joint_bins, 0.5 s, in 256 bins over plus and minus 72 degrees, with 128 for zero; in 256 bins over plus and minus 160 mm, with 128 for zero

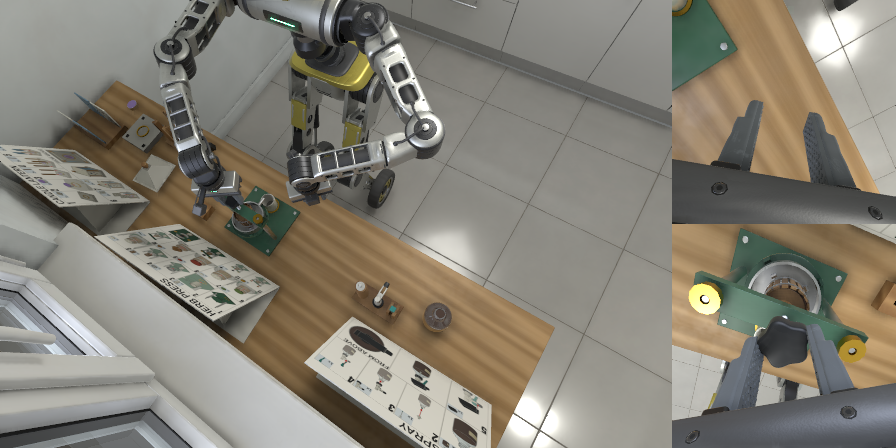R joints 96 -8 -104 44 -75 84 19, 540 46 217, 0 0 -100, 52 -86 0, 38. L joints 74 54 -82 106 -93 87 -85, 407 221 149, -10 -9 -99, -70 72 0, 36. Torso joints 410. Base. Camera 699 616 1128, -24 -29 -93, -51 85 -13

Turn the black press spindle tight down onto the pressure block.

131 127 121 129 136 125 234 74 128 128 128 128 128 128 128 83 128 128 128 128
